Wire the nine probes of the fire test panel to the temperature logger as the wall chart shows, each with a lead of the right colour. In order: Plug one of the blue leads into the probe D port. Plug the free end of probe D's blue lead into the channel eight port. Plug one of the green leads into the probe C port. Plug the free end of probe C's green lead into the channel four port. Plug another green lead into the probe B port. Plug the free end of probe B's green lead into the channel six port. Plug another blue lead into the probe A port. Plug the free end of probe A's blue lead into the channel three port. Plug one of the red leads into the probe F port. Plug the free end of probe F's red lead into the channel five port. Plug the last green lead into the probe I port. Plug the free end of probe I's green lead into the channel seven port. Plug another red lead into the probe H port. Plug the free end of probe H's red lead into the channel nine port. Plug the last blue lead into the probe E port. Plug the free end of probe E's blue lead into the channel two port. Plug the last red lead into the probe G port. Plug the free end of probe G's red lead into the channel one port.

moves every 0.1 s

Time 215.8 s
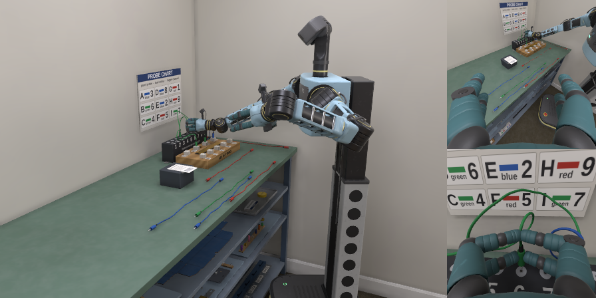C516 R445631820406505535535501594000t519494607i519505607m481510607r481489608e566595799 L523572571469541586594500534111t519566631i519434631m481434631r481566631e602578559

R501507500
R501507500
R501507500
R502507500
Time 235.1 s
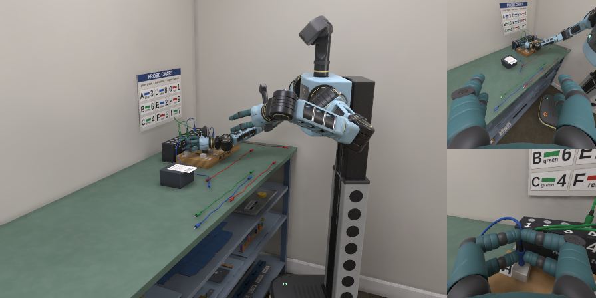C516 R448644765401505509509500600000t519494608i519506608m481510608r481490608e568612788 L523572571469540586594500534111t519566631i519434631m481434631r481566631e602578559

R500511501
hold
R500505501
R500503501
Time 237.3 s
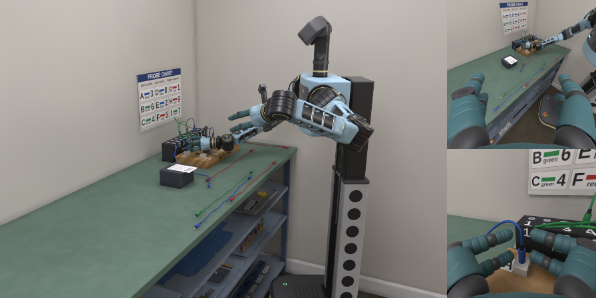C516 R451644764401505509509500600021t519481609i519519609m481518609r481481609e569612789 L523572571469540586594500534111t519566631i519434631m481434631r481566631e602578559

R524484493498501500500
R527476486489503497500
R528472478479505494500
R527472470469506489500
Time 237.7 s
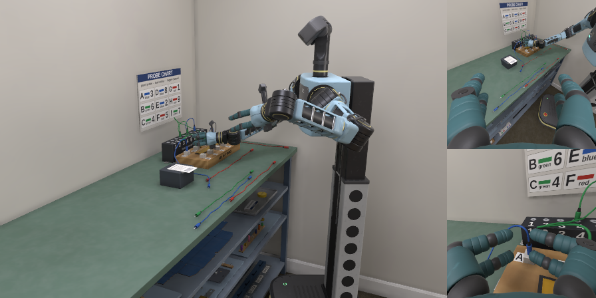C516 R460636759401511512513514598021t519482609i519519609m481518609r481481609e574609794 L523572571469540586594500534111t519566631i519434631m481434631r481566631e602578559

R526475465462505486500e501490509
R524478459458502483500e494484510
R523481455455499481500e492483509
R523485451454498479500e491487505
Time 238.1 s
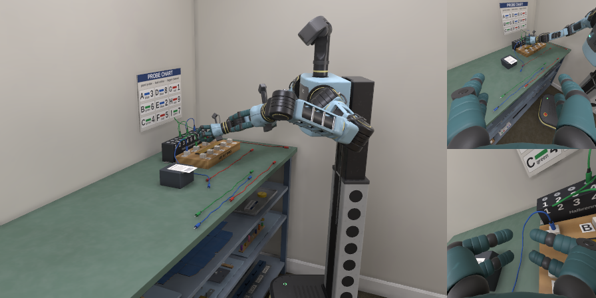C516 R468630745406535503523555580021t519482609i519519609m481518609r481481609e574605797 L523572571469540586594500534111t519566631i519434631m481434631r481566631e602578559

R523487448454498478500
R521490447455500476500
R518495445457502474500
R514502443460505470500
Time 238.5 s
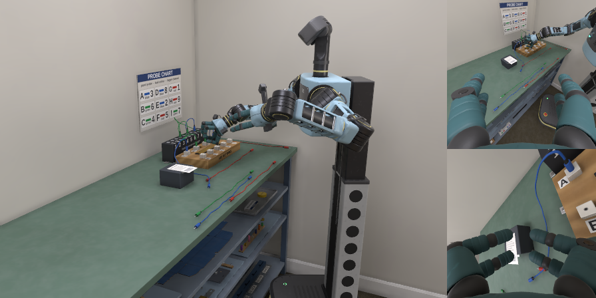C516 R475628727419555481543578545021t519482609i519519609m481518609r481481609e570605796 L523572571469540586594500534111t519566631i519434631m481434631r481566631e602578559

R510509440464507466500
R508516436471510461500
R508521432480511458500e454517437
R512524429492512457500
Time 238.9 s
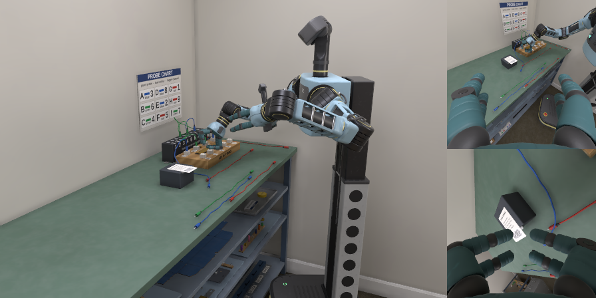C516 R478634705446578468579560514021t519482609i519519609m481518609r481481609e558611782 L523572571469541586594500534111t519566631i519434631m481434631r481566631e602578559

R518524428503512457500
R527521432515513459500
R534518439522513463500
R536518451522510470500
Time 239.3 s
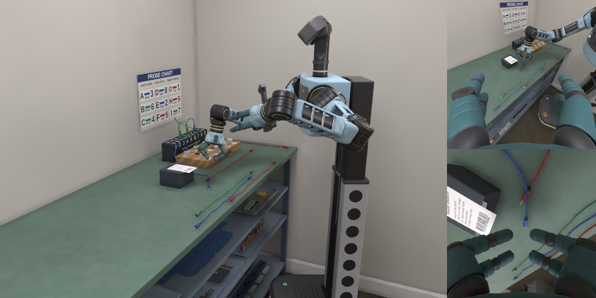C516 R487643683485598488599516506021t519482609i519519609m481518609r481481609e542608752 L523572571469541586594500534111t519566631i519434631m481434631r481566631e602578559

R533519464517507478500
R522520480510504487500
R511519492
R503513500501501499500
